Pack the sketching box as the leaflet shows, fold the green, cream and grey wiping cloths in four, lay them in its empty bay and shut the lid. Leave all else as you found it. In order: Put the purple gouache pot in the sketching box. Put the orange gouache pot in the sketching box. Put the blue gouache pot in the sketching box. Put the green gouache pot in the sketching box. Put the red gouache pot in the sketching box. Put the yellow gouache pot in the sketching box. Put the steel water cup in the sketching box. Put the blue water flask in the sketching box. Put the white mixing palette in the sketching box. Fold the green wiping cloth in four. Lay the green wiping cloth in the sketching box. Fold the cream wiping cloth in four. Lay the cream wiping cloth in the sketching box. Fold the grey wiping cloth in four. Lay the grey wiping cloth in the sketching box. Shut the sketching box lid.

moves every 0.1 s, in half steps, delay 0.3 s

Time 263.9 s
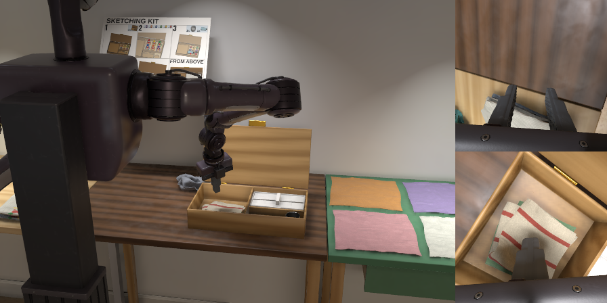C521 R486678624504596528590484541000e531579556 L364677623508590542484543411036e330635516

R495508522504532509500
R495510523504532509500
R496514528504532509500
R497526534502530509500
R498538536503524507500
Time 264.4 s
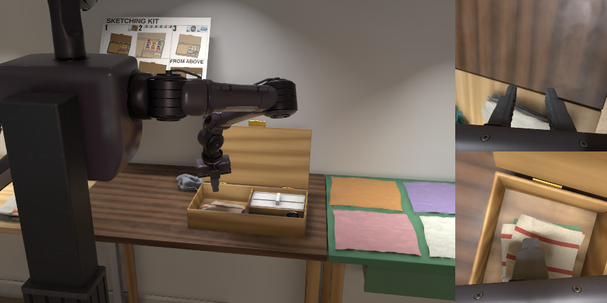C521 R485680630505595530599492510000e529581561 L364677623508590542484543411036e330635516

R500542529503518505500
R500540518501512504500
R500534508e486512518
R500526502
R500512500
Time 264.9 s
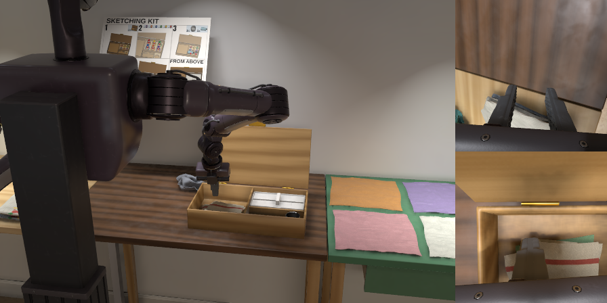C521 R485690639506595530599498487000e525587567 L364677623508591542484542411036e330635516

hold
hold
R498504498
R499512496
R499514496
R498510498
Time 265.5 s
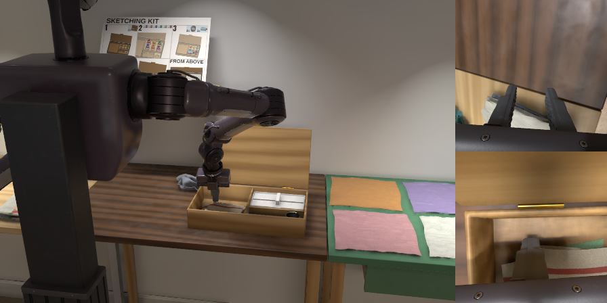C521 R485695640505595530599499486000e523589569 L364677623508591542484543411036e330635516

R498508498
hold
R496504497
R494504499
R490504500
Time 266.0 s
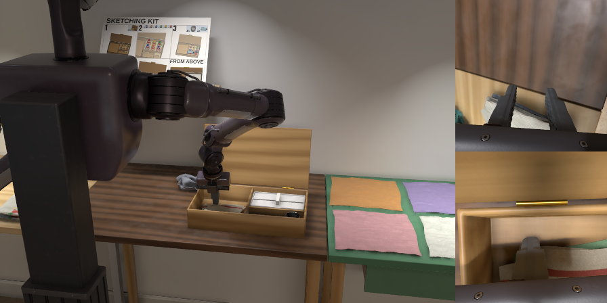C521 R485698640505595531599499486000e522590570 L364677623508590542484543411036e330635516

R488504499
R488504499
R488504498
hold
R495504497
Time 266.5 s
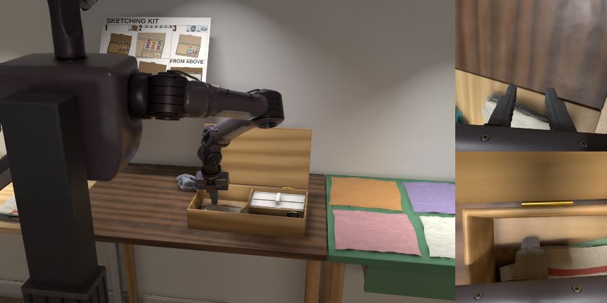C521 R484698640506595531599499485000e522591570 L364677623508590542484543411036e330635517

hold
hold
R494502499
R490502498
R488502499
